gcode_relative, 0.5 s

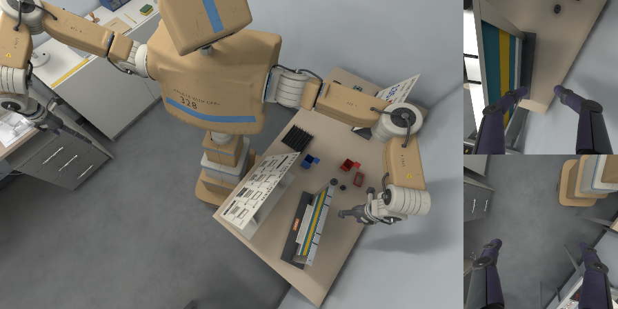R 317 -487 448, 0 0 -100, 0 100 0, 126, tips 0 -74 146, 0 74 147. L 289 612 294, 0 -2 -100, -4 100 -2, 43, tips 0 30 146, 0 -30 147. Base. Camera 516 261 1149, -38 -17 -91, -29 96 -5

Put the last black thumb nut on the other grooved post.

T1 G91 G1 X-0.1 Y0.3 Z0.1
T2 G91 G1 X-39.9 Y11.9 Z-39.5 A0.1 B0.4 C20.5 S43.7
